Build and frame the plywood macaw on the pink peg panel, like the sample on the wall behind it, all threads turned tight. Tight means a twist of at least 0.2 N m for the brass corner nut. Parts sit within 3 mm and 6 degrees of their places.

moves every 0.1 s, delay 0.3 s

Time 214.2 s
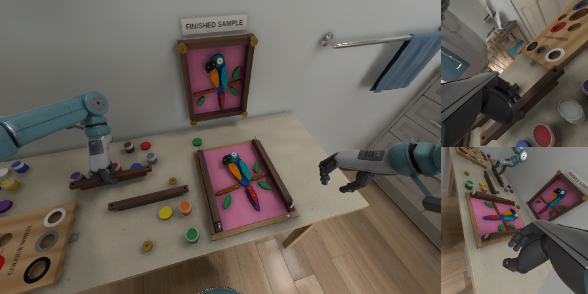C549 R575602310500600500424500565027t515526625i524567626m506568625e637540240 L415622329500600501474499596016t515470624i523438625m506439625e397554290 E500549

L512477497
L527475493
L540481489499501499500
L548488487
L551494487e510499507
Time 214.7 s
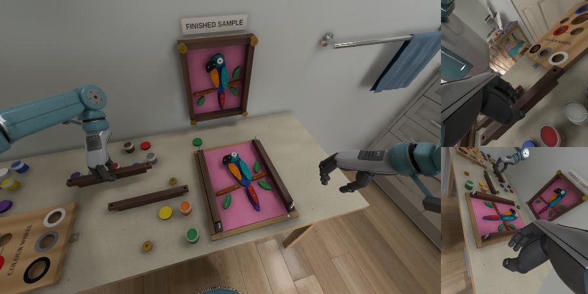C549 R575602310500600500424500565027t515526625i524567626m506568625e637540240 L417617329500600501474499596016t515470624i523438625m506439626e396551289 E500549

L552499486e513500509
L551500486e516502510
L551500487e519505511
L551499487500501499500e522505512
L552500486e524505512
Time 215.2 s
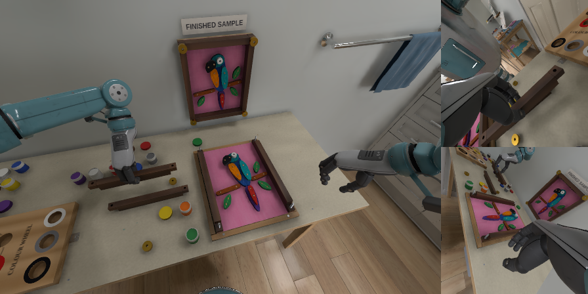C549 R575602310500600500424500565027t515526625i524567626m506568625e637540240 L441611322500600500474500597016t515470624i523438625m506439626e399550292 E500549

L552500486e527504512
L551500486e530504512
L551500487499501499500e532504511
L551500487e535505510
L551500487e536504508
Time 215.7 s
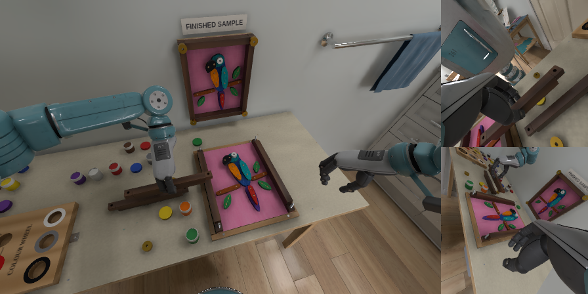C549 R575602310500600500424500565027t515526625i524567626m506568625e637540240 L469611315500600500475500597016t515470624i523438625m506439626e412552298 E500549

L551499486e538503506
L551500486e540503505
L551500487500501499500t499492498e542503502
L551501487e544503500
L550503487e544503496
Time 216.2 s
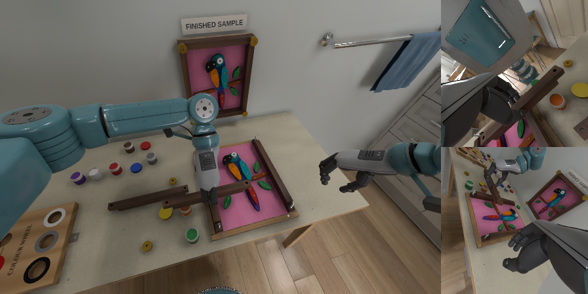C549 R575602310500600500424500565027t515526625i524567626m506568625e637540240 L496611308501600499476501597016t515470624i523438625m506439626e431554303 E500549

L546508487e543505493
L532513491
L517517495
L506513499
L502507500
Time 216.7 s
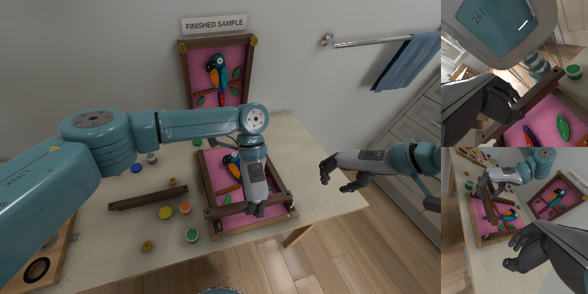C549 R575602310500600500424500565027t515526625i524567626m506568625e637540240 L522613301501600499477502597016t514470624i523438625m506439626e455556302 E500549

L500503500
L500502500
hold
hold
hold
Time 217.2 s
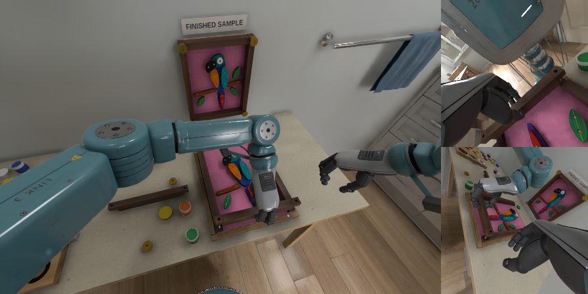C549 R575602310500600500424500565027t515526625i524567626m506568625e637540240 L527619299502600499477502597016t514470624i523438625m506439626e460559300 E500549

L499501499501499499500
L499502499501498499500
L499504499
L500505499
L500506500
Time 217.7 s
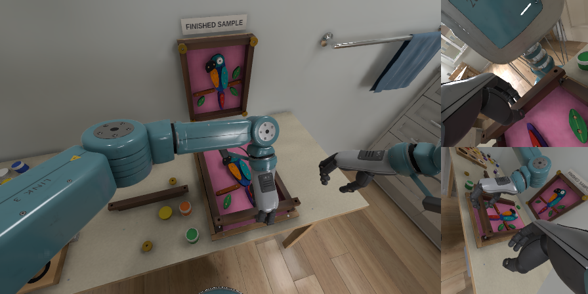C549 R575602310500600500424500565027t515526625i524567626m506568625e637540240 L527619299503600500476501597016t514470624i523438625m506439626e459559300 E500549

L500507500
L500505500e500508498
L500503500e499508498
Le499505498
hold
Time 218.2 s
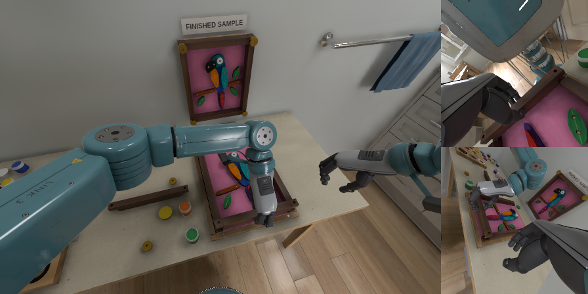C549 R575602310500600500424500565027t515526625i524567626m506568625e637540240 L527622299503600500475501597016t514470624i523438625m506439626e459561300 E500549

hold
hold
hold
L501501499
L501503499
L500506499
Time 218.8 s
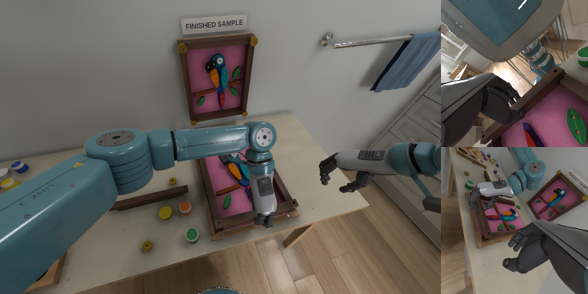C549 R575602310500600500424500565027t515526625i524567626m506568625e637540240 L527623299503600500475501597016t514470624i523438625m506439626e459563299 E500549

L500508500
L500509500
L500507500
L500505500
hold
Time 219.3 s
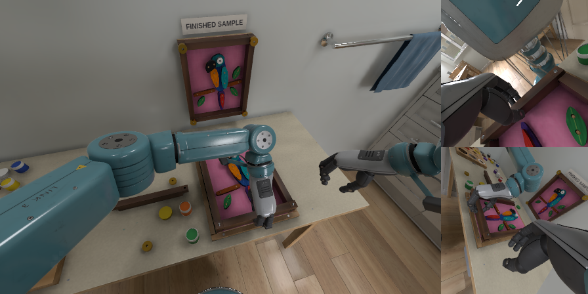C549 R575602310500600500424500565027t515526625i524567626m506568625e637540240 L527626299503600500475501597016t514470624i523439625m506439626e459564299 E500549

hold
Lt501494499i500502500m500503499
Lt500498500i500501500m500501500
Lt500501500i500499500m500499500
Lt500501500m500499500
Lt500502500i500498500m500498500
Lt500502500i500497500m500497500
Lt500503500i500497500
Lt500501500m500496500
Lt501500500i500498500m500498500
